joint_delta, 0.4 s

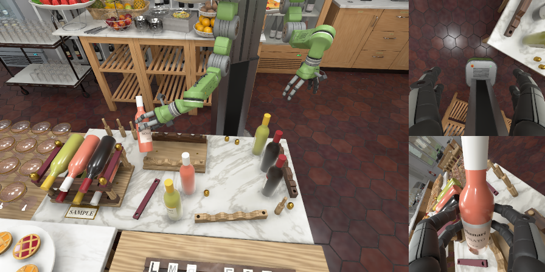R joints 44 -10 30 78 100 85 3, 283 -661 193, -26 -83 -50, -52 55 -65, 49, tips 19 -32 146, 18 33 146, -18 33 146, -18 -32 146. L joints -23 -41 85 69 119 149 -128, 383 69 238, 0 0 -100, 0 -100 0, 126, tips 18 74 147, 18 -74 147, -18 -74 147, -18 74 147. Torso joints 840. Base. Camera 976 -662 809, -64 26 -73, 37 93 0

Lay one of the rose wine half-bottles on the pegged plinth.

R464485490536532541651485t500537484i500446470m500447470r500552471 L501499499502501499500500 B500500500
